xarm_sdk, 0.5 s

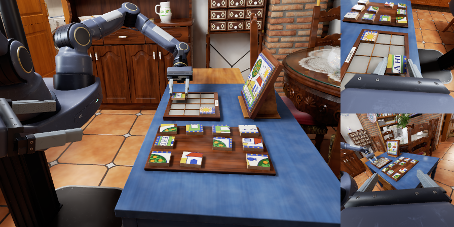R 323 -416 242, 64 74 -23, 73 -67 -14, 110. L 465 244 53, 0 -79 -61, -100 0 0, 55. Base. Camera 577 -806 435, -13 90 -41, 99 12 -5
right.set_servo_cartesian([323.0, -415.8, 242.2, -149.4, -74.4, 17.6])
right.set_gripper_position(850)
left.set_servo_cartesian([465.4, 244.0, 52.6, -179.7, -52.6, -90.3])
left.set_gripper_position(424)
base.move(0.0, 0.0, 0.0)

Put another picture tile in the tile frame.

right.set_servo_cartesian([323.0, -415.7, 242.2, -149.5, -74.4, 17.6])
left.set_servo_cartesian([464.5, 243.2, 37.0, -179.7, -52.6, -90.3])
left.set_gripper_position(355)
base.move(0.0, -0.1, 0.0)
